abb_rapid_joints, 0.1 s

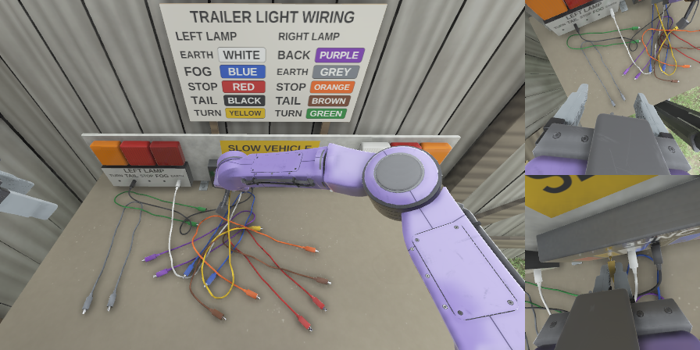R joints 103 -4 58 70 -82 -53 101, 612 106 62, 50 18 -85, 0 -98 -21, 11. L joints 149 102 70 121 -26 -134 43, 376 407 300, 32 -21 -93, -55 -84 0, 80. Torso joints 744. Base. Head 0 46. Camera 130 1 621, 69 1 -72, 1 -100 0
T_ROB_R: MoveAbsJ [103.1,-4.4,57.8,70.2,-82.0,-53.4,101.3], vmax, fine, tool0;
T_ROB_R: g_MoveTo 11.3;
T_ROB_L: MoveAbsJ [148.9,102.3,69.7,121.4,-26.0,-133.7,43.1], vmax, fine, tool0;
T_ROB_L: g_MoveTo 80.3;
Set_torso [744.1];
Set_base [0.0,0.0,0.0];
Set_head [0.5,46.4];

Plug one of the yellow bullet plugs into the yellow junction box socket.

T_ROB_R: MoveAbsJ [101.3,-5.9,57.7,65.0,-81.7,-52.6,98.0], vmax, fine, tool0;
T_ROB_R: g_MoveTo 0.5;
T_ROB_L: MoveAbsJ [148.9,102.1,69.3,121.1,-26.3,-133.3,42.7], vmax, fine, tool0;
Set_base [0.2,0.0,0.0];
